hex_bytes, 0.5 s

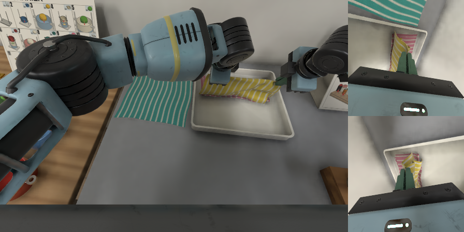R 349 370 399, 6 86 50, -11 50 -86, 2. L 135 363 424, 7 85 53, 11 -53 84, 2. Base. Head 0 55. Camera 487, 0 82 57, 100 0 0

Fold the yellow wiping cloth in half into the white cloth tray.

80FA3684878A7FA7F6F8A7FF5C385488B804807F89800800800800800
